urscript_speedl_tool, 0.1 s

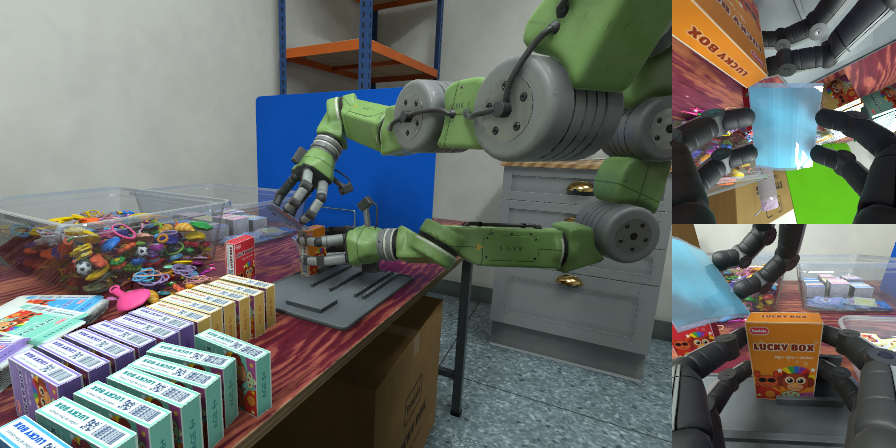R -40 208 799, -86 14 48, 49 -2 87, 58, tips 18 -37 146, 18 38 147, -18 37 147, -18 -37 147. L -90 145 746, -43 77 -46, 47 -24 -85, 49, tips 18 33 133, 18 -32 131, -18 -31 130, -18 32 132. Base. Camera 269, 0 20 98, 100 -1 0

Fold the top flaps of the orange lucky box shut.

speedl(in_tool([0.000, 0.000, 0.000, 0.00, 0.00, 0.00]), a=5) # right
rq_move(167) # right
set_thumb([0.000, 0.000, 0.000]) # right
set_index([0.000, 0.000, 0.000]) # right
set_middle([0.000, 0.000, 0.000]) # right
set_ring([0.000, 0.000, 0.000]) # right
speedl(in_tool([-0.003, -0.006, -0.003, 0.00, 0.00, 0.00]), a=5) # left
rq_move(186) # left
set_thumb([0.000, 0.000, 0.000]) # left
set_index([0.000, 0.000, 0.000]) # left
set_middle([0.000, 0.000, 0.000]) # left
set_ring([0.000, 0.000, 0.000]) # left
set_base([0.000, 0.000, 0.00])
